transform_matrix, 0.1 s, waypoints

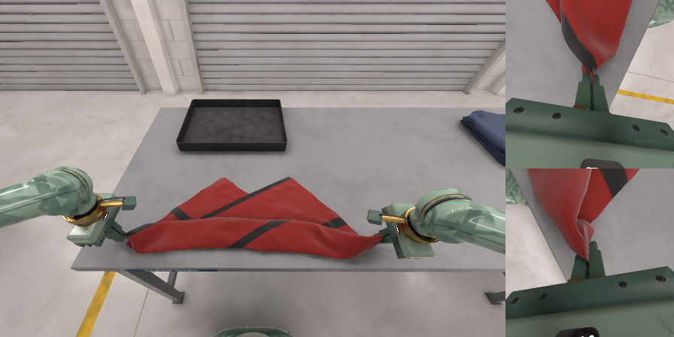R 355 -336 841, 20 0 -98, 98 0 20, 2. L 361 350 843, 0 -1 -100, -100 0 0, 2. Base. Head 0 49. Camera 152 0 1351, 66 0 -75, 0 -100 0
right matrix: -0.004 0.979 0.203 0.355 1.000 0.004 0.001 -0.336 0.001 0.203 -0.979 0.841; gripper: 0.002
left matrix: -0.004 -1.000 -0.004 0.361 -1.000 0.004 -0.007 0.350 0.007 0.004 -1.000 0.843; gripper: 0.002
base: 0.000 0.000 0.000
head: -0.002 0.850

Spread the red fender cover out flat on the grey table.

right matrix: -0.005 0.977 0.215 0.355 1.000 0.004 0.002 -0.336 0.001 0.215 -0.977 0.840; gripper: 0.042
left matrix: -0.008 -1.000 0.005 0.362 -1.000 0.008 -0.007 0.350 0.006 -0.005 -1.000 0.841; gripper: 0.000
head: -0.005 0.850
